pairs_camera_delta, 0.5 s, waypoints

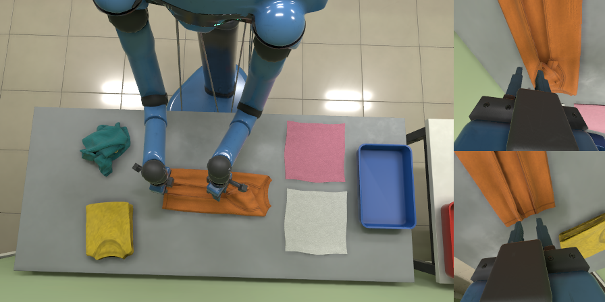R -238 132 1343, 0 30 95, -24 93 -29, 30. L -27 161 1315, -1 49 87, 54 -73 42, 30. Base. Camera 1452, 1 -17 -99

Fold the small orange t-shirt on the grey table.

R: position x=-2 y=-33 z=+12 rotation rx=-6.2 ry=+11.1 rz=+31.2 grip=+3 | L: position x=-87 y=+34 z=+12 rotation rx=+10.0 ry=+10.8 rz=+23.0 grip=+3 | base forward=+0 left=+0 turn_left=+0.0
